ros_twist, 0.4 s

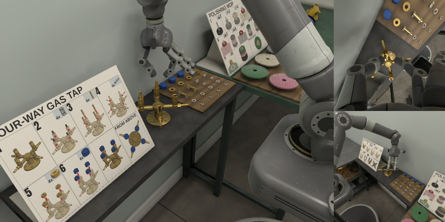R 628 -79 166, -5 -3 -100, -86 -50 6, 25, tips 0 -25 176, 30 122 159, 0 23 178, -30 125 157. Base. Camera 8 666 727, 49 -62 -61, -79 -62 0

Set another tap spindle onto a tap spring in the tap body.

twist: {linear: {x: -0.021, y: -0.064, z: -0.004}, angular: {x: 0.00, y: -0.01, z: -0.65}}
gripper: {position: 0.025}
thumb: {thumb_x: 0.000, thumb_y: 0.000, thumb_z: 0.000}
index: {index_x: 0.000, index_y: 0.000, index_z: 0.000}
middle: {middle_x: 0.000, middle_y: 0.000, middle_z: 0.000}
ring: {ring_x: 0.000, ring_y: 0.000, ring_z: 0.000}
cmd_vel: {linear: {x: 0.000, y: 0.000}, angular: {z: 0.000}}
